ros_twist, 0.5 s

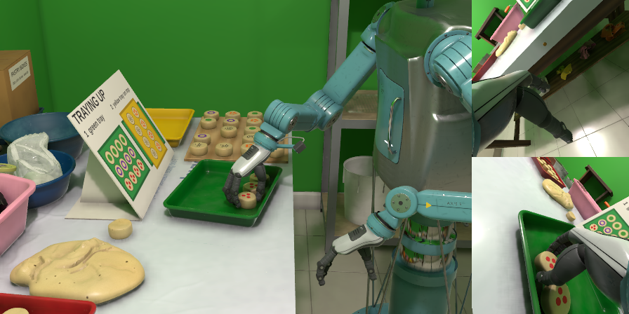R 491 51 802, 1 0 -100, 90 43 1, 44, tips 15 16 124, 21 74 125, 4 75 125. L 275 240 695, 0 0 -100, -100 0 0, 96, tips 15 12 123, 21 -106 124, 4 -106 125. Base. Camera 560 1309 1449, -3 -92 -39, -100 4 -1

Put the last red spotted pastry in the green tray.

right_twist: {linear: {x: 0.000, y: 0.000, z: 0.000}, angular: {x: 0.00, y: 0.00, z: 0.00}}
right_gripper: {position: 0.064}
right_thumb: {thumb_x: 0.000, thumb_y: -0.018, thumb_z: 0.000}
right_index: {index_x: 0.000, index_y: 0.023, index_z: 0.000}
right_middle: {middle_x: 0.000, middle_y: 0.021, middle_z: 0.000}
left_twist: {linear: {x: 0.000, y: 0.000, z: 0.000}, angular: {x: 0.00, y: 0.00, z: 0.00}}
left_gripper: {position: 0.096}
left_thumb: {thumb_x: 0.000, thumb_y: 0.000, thumb_z: 0.000}
left_index: {index_x: 0.000, index_y: 0.000, index_z: 0.000}
left_middle: {middle_x: 0.000, middle_y: 0.000, middle_z: 0.000}
cmd_vel: {linear: {x: 0.000, y: 0.000}, angular: {z: 0.000}}
